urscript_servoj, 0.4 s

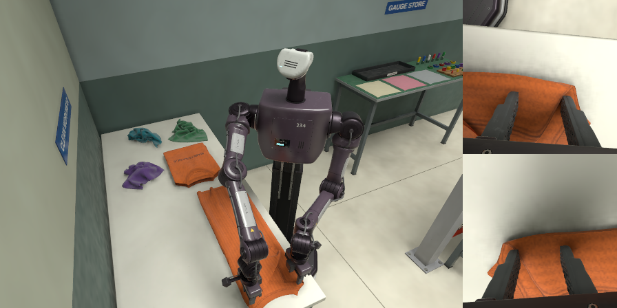R joints 76 -2 -115 30 -65 12 2, 603 -88 822, 0 0 -100, -81 -58 0, 43. L joints 11 -2 -24 86 19 -96 -49, 484 80 823, 1 0 -100, 81 59 0, 46. Torso joints 803. Base. Camera 1155 3 1921, -78 -20 -60, -23 97 -3
servoj([1.3188, -0.0287, -2.0011, 0.5309, -1.1301, 0.2168, 0.0413]) # right
rq_move(155) # right
servoj([0.1881, -0.0424, -0.4202, 1.4944, 0.3334, -1.6799, -0.8528]) # left
rq_move(149) # left
set_torso([0.803])
set_base([0.000, 0.000, 0.0000])

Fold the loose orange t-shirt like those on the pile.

servoj([1.3241, -0.0069, -1.9892, 0.5683, -1.1304, 0.1993, 0.0500]) # right
rq_move(148) # right
set_base([0.000, 0.000, 0.0003])
